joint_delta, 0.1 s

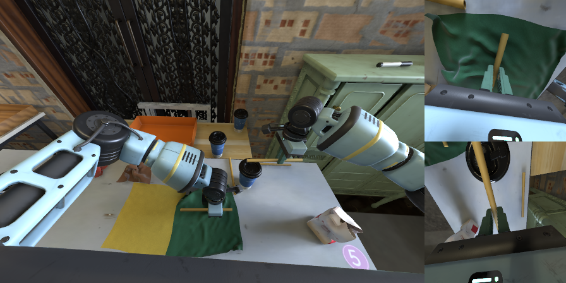R joints 89 42 -68 98 76 -100 -42, 507 -234 202, -1 0 -100, 100 6 -1, 11. L joints 106 6 -123 99 79 -57 10, 373 6 30, 0 0 -100, -100 -6 0, 11. Torso joints 460. Base. Head 3 45. Camera 161 4 629, 71 4 -71, 5 -100 0

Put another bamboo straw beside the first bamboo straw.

R500500500500500500500497 L486497495487491507499497 B500500500
